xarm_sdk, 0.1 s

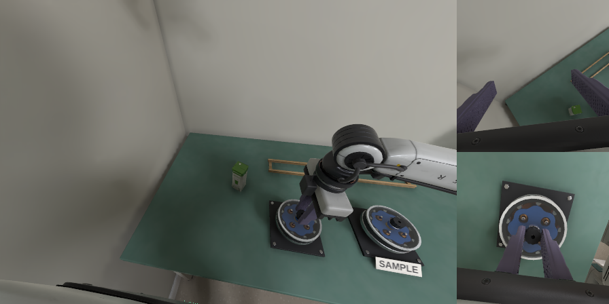R 368 -165 88, 0 0 -100, -100 -3 0, 27. L 587 183 602, 57 -31 -76, -48 -88 0, 128. Base. Camera 151 13 517, 71 11 -70, 16 -99 0
right.set_servo_cartesian([367.9, -165.1, 87.8, 180.0, 0.1, -88.3])
right.set_gripper_position(177)
left.set_servo_cartesian([586.6, 183.0, 601.9, 180.0, -40.7, -28.5])
left.set_gripper_position(850)
base.move(0.0, 0.0, 0.0)

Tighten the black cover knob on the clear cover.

right.set_servo_cartesian([367.7, -165.3, 89.1, 180.0, 0.0, -90.3])
right.set_gripper_position(273)
left.set_servo_cartesian([586.5, 183.4, 602.0, 180.0, -40.7, -28.5])
base.move(-0.1, 0.0, 0.0)
